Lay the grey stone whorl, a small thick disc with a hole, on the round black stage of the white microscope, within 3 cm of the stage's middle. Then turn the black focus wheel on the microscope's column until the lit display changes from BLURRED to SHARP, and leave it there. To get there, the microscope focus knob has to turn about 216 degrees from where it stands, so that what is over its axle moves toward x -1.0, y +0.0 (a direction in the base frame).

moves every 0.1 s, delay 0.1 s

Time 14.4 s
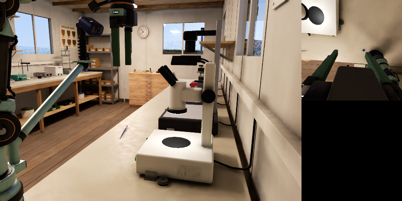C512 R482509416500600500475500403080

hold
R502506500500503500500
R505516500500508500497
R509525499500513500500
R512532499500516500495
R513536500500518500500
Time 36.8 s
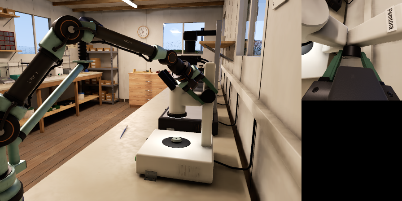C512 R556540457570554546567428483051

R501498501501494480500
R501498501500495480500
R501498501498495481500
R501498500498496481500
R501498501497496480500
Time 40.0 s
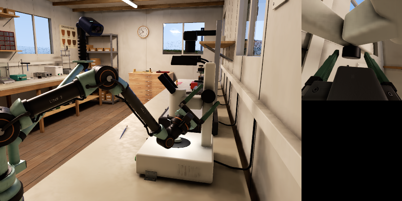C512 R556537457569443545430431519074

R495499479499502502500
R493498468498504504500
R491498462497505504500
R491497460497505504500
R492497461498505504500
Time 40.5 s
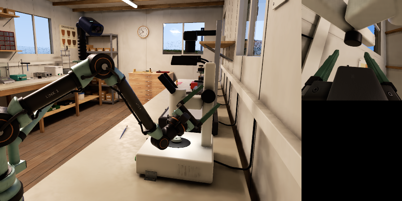C512 R553536443575449542436428525074

R493498466499505504500
R494499474499504503500
R497499485
hold
hold
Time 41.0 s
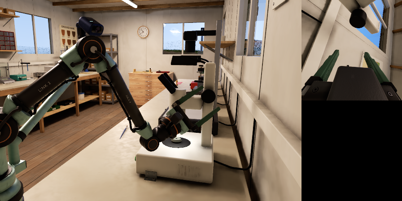C512 R550535430580454539441425531074

hold
hold
hold
hold
hold
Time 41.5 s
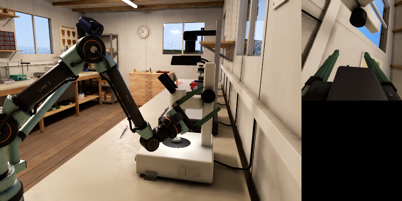C512 R550535430579453539441425531074

hold
hold
hold
hold
hold
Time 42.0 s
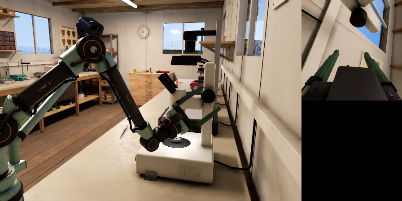C512 R550535430579453539441425531074

done
